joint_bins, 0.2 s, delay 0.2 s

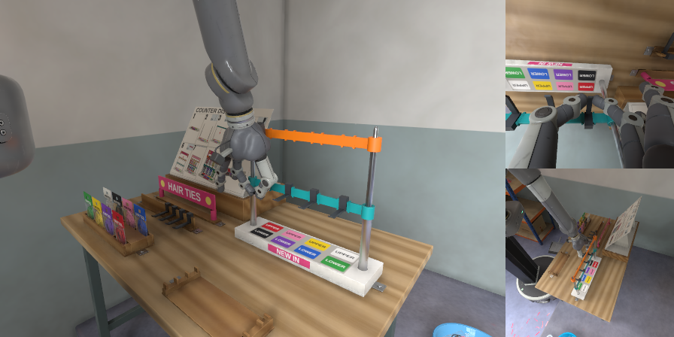R joints 22 42 4 115 -15 5 -70, 597 -171 149, 31 -7 -95, 44 90 7, 6, tips 0 -16 176, 30 95 177, 0 14 178, -30 98 175. Torso joints 869. Base. Camera -41 -343 375, 93 26 -25, 26 -96 -1

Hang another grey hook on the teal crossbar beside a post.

128 128 128 128 128 128 128 22 128 128 128 128 128 128 128 128 128 128 128 128 128 128 128 128
